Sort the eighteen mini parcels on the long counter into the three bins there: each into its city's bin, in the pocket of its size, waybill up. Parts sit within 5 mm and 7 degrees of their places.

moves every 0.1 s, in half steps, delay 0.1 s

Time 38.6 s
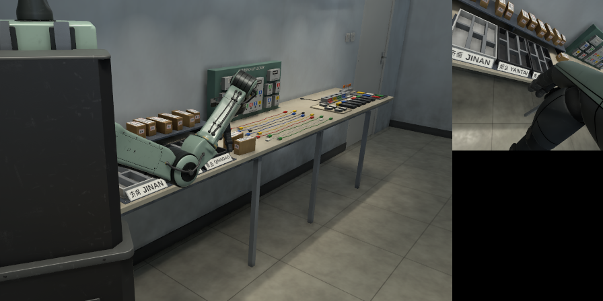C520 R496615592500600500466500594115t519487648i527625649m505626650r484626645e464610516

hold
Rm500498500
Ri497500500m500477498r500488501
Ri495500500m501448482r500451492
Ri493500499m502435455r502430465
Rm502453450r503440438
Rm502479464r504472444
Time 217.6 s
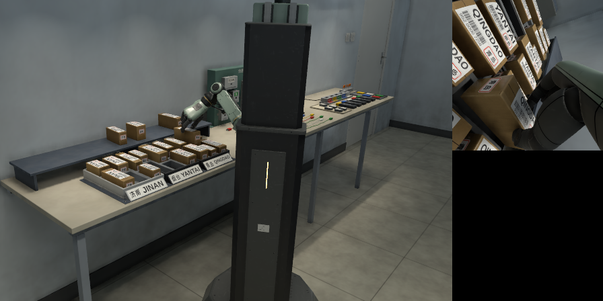C520 R450654755460585535434500425025t520525648i520585650m508555576r487552568e533637696

R497516501
R497518503
R500526500501500503500
R503534497504500506500
R506534496
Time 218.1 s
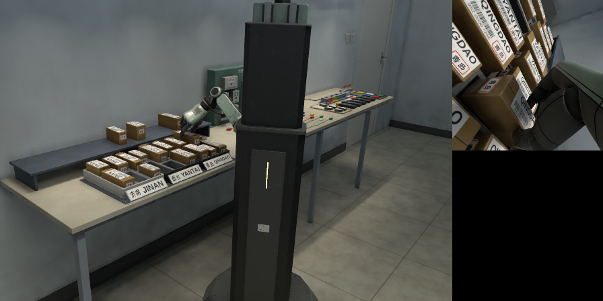C520 R449660756460585535434499425025t520525648i520585650m508555576r487552568e534638694

R507530494503500503500
R503516497503500503500
hold
hold
Rt500508499i501493499
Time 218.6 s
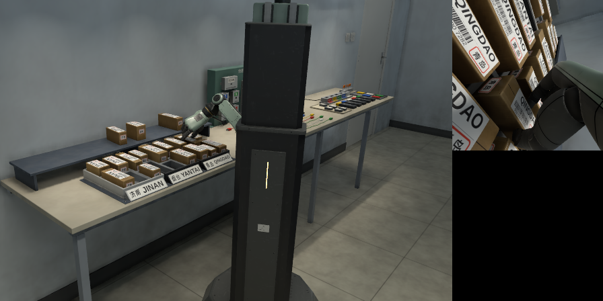C520 R450666755457582537434499425025t520525648i520585650m508555576r487552568e536640690

Rt500503500i500498500
Rt500499500i500501500
R500494500
R500482500t500499500
R499466504t500499500i500501500
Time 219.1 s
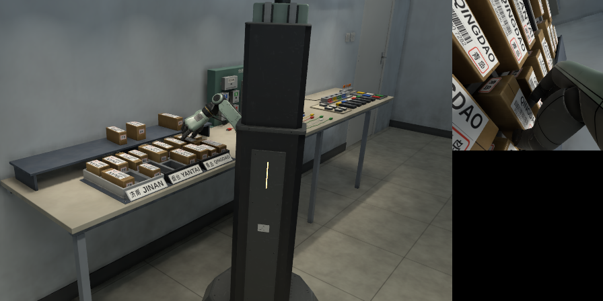C520 R450666755457582537434499425027t520524648i519587650m508555576r487552568e536640690

R489452522t500497500i500503500
R476442544500498500500t500496500i500506500m500499504r500498503
R465444562m500498508r500497507
R458450574500498500500m500498509r500497508
R457454578500498500500m500499508r500499507
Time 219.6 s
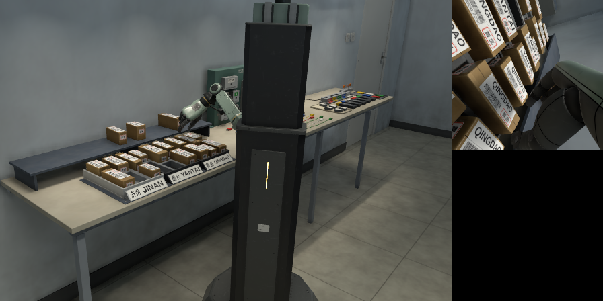C520 R445653764456582537435499424033t519520648i519592650m508553580r487550571e530635701

R457456578500498500500m500500506r500499505
R457456578502498501500
R456456580503498499500r500500502
R456458580503498499500m500500501
R457460578502498501500
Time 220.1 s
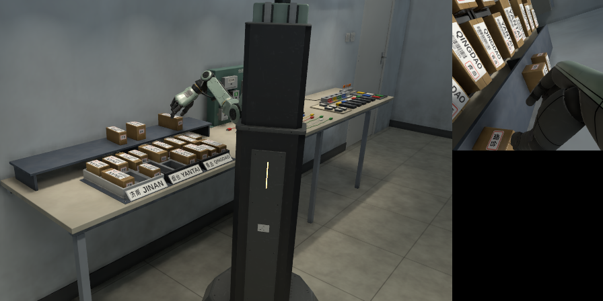C520 R433641786456582536437500423034t519520648i519593650m508552589r487548579e517619723

R461472573
R467486562502498501500
R480504541
R489518522
R497516507
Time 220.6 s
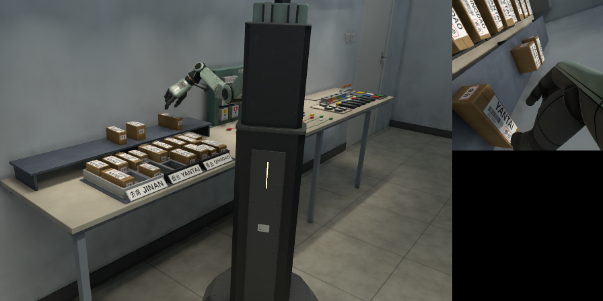C520 R424635804455582535439500421034t519520648i519593650m508552589r487549579e508600738

hold
hold
R500502500
hold
R498508499
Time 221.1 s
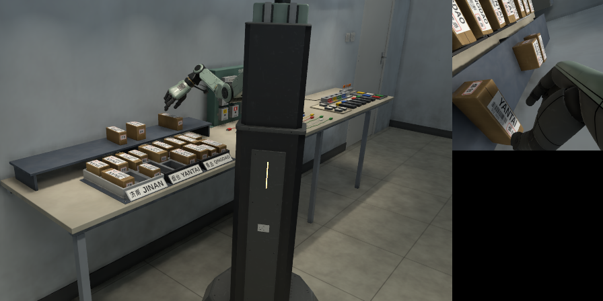C520 R423637805455582536438500421034t519520648i519593650m508552589r487549579e508599738

R497520501
R496534500
R496542500
R497542501
R500532500
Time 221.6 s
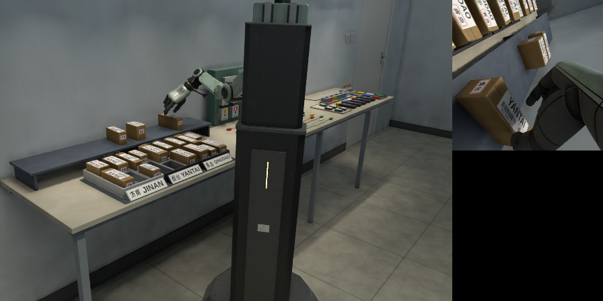C520 R422644805455582536438500421034t519520648i519593650m508552589r487549579e508599738

R500518500
hold
R500500500
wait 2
Rt500503500i500496500
Rt500505500i500495500
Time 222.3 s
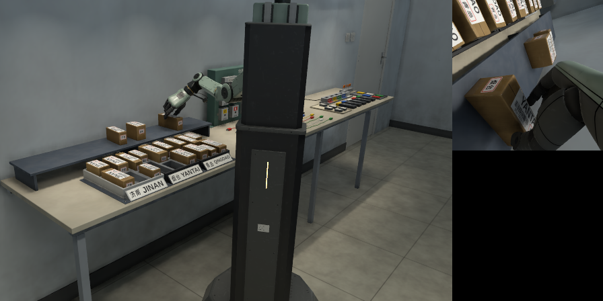C520 R422649805455582536438500421034t519520648i519593650m508552589r487549579e508599738

Ri500495500
Rt500504500i500495500
Rt500499500i500495500
Rt500498500i500495500
Rt500502500i500497500
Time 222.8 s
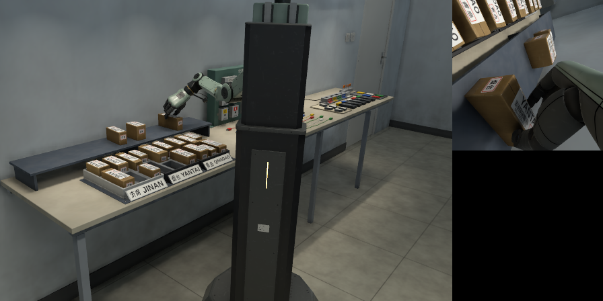C520 R422649805455582536438500421027t519524649i520587650m508552589r487549579e508599738

Rt501508499i501495499m500500498r500500498
Rt501513498i501492498m500500496r500500496
Rt501511498
R501492498t501512498i501490498m500500496r500500496
R500478496m500500496r500500497
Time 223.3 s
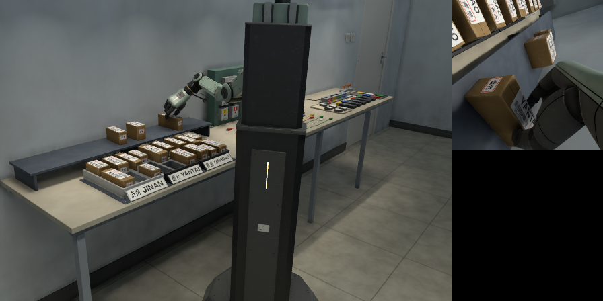C520 R422649805455582536438500421025t520525648i520585650m508552586r487549576e508599738

R501472481m500500496r500500497
R502476456499502502500t500510499m500500496r500501497
R502482434
R501488421m500500496r500501497
R502492413
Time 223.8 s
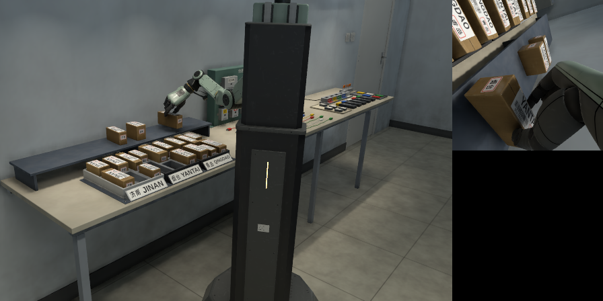C520 R422644796455582536438500422024t520525649i520585650m508552580r487550571e510608731

R501496404500500500500m500501497r500501497
R502498396
R502498391501500503500
R502498391m500501499r500501499
R502498389
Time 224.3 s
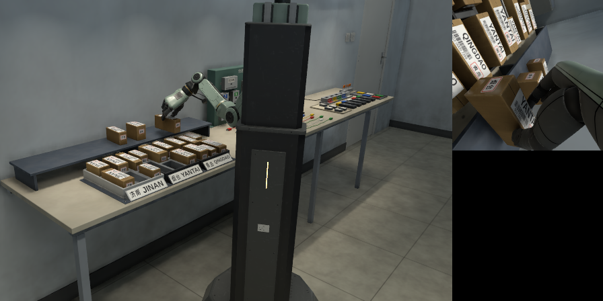C520 R422642766454581537437500422025t520525649i520585650m508553576r487551568e516627708

R502498391500502500500
R502498391
R502496391499500502500
R502496391
R502498391499500502500
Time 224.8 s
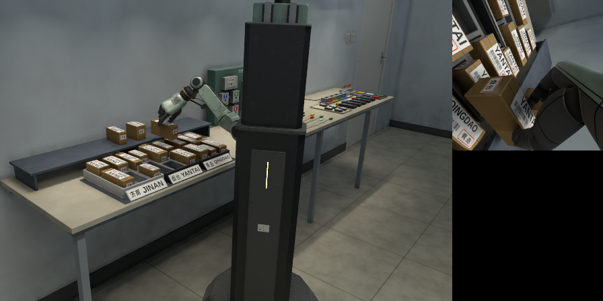C520 R423642739455580539436500423025t520525649i520585650m508554576r487552567e521635693

R502498391
R502496391
R502496389500500500500
R503498392
R503502392499500502500
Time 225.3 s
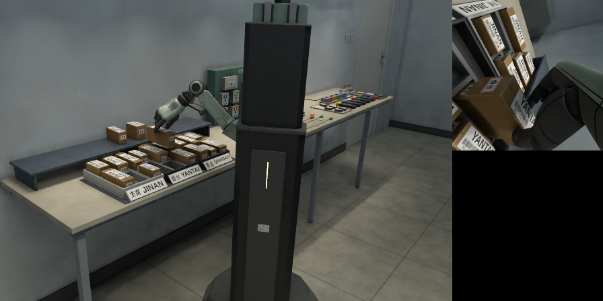C520 R423641708454580539435501424025t520525649i520585650m508554576r487552567e528640678

R503508392499500502500
R502524406501500503500
R500544427
R500552455
R501550481
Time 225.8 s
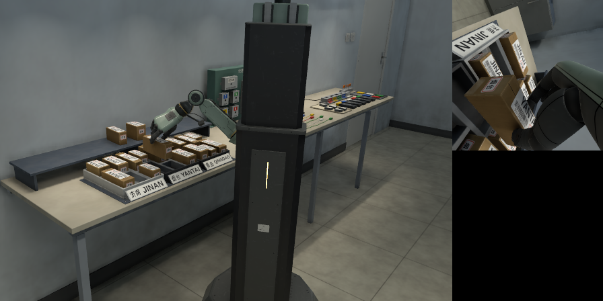C520 R423648680454579541435501424025t520525649i520585650m508554576r487552567e540643668

R501534496
hold
hold
hold
hold
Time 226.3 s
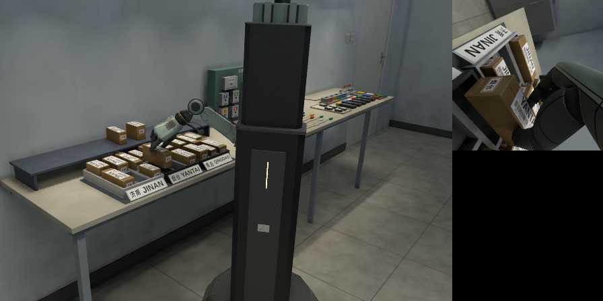C520 R423654679453579540435500424025t520525649i520585650m508554576r487552567e542643668

R503508499
R505518498503500499500
R504522500
R503520499
R503516497
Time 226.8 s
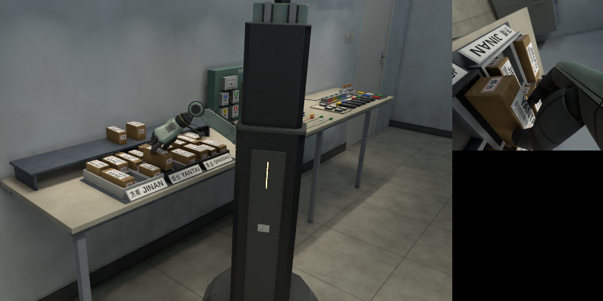C520 R424657679454579541435501424025t520525649i520585650m508554576r487552567e544643668

R504516495
R503526499498500499500t499511498
R499534504495500496500
R496534505496500494500
R494528504497500497500
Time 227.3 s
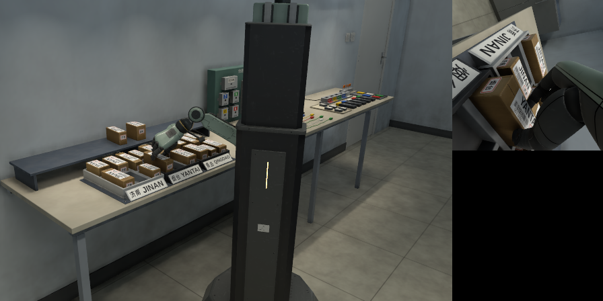C520 R424664678455580540435501424025t519525649i520585650m508554576r487552567e546643667

R497516501
hold
hold
hold
R500498500t500508499i501492499
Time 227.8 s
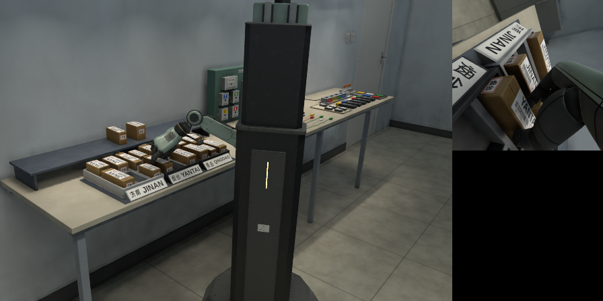C520 R423668679456581538435501424025t519525649i520585650m508554576r487552567e546643667

Rt500503500i500497500
R500496500t500499500i500501500
R500494500
R499482502t500499500
R497468507i500501500
R484458530499500497500t500497500i500503500
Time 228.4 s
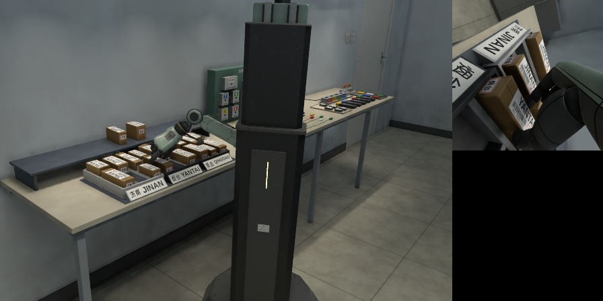C520 R423665679456581538435501424028t519523649i519587650m508554576r487552567e544643668

R470454555498502495500t500494500i500507500m500499504r500499503
R457458578496502494500t500491500i500510500m500498508r500499506
R450464590495502496500i500509500m500498509r500499506
R450466594495504496500m500499508r500499507
R450466594496504494500t501498500m500500506r500499506
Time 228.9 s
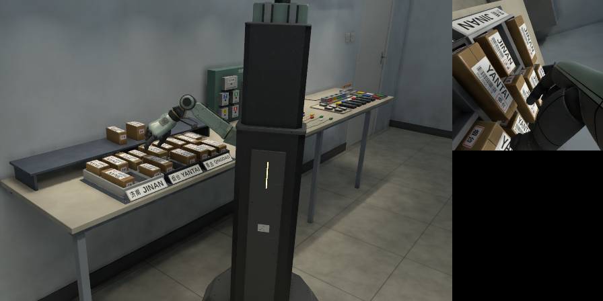C520 R413654698460584536434500425041t519515649i519597650m508552584r487550573e524639677

R450468594496502494500r500498505
R450468594495502496500r500499503
R451468593495502496500
R449466594498504495500m500500501
R450466594498504495500
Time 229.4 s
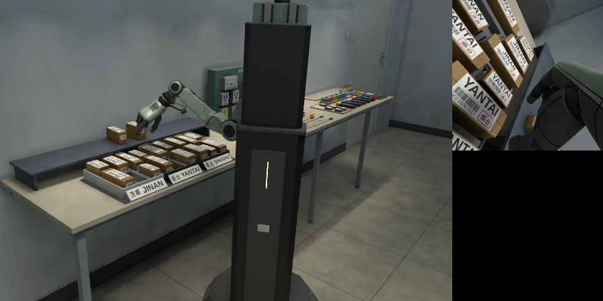C520 R400646724465588533432500426043t520513649i519599650m508552589r487548579e503627694

R451468593495502496500
R452468591495502496500
R453470587497502497500
R463476567498502499500
R476482544498502499500
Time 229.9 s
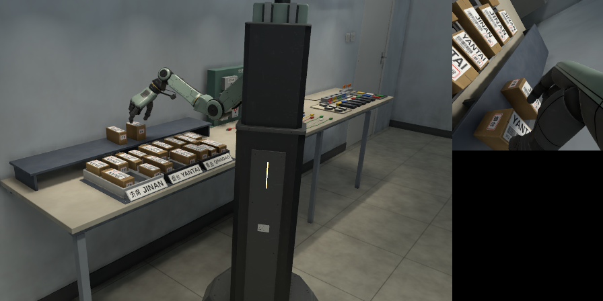C520 R387637749470591529431500428043t520513649i519599650m508552590r487549579e488607712

R489492522
R498496506
hold
hold
R496516500502498501500
